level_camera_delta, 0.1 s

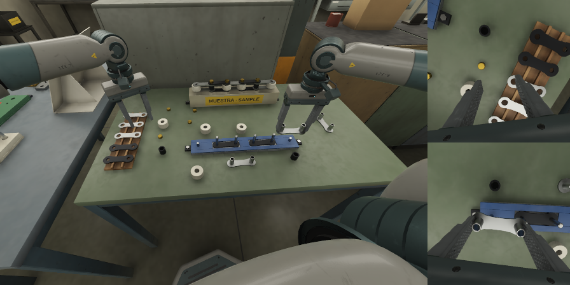R 298 433 454, 1 100 0, -100 1 3, 92. L -282 425 486, 0 100 0, -81 0 -59, 63. Camera 533, 0 75 66, 100 0 0

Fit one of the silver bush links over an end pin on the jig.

R481507502500489500488 L500500500500500500500
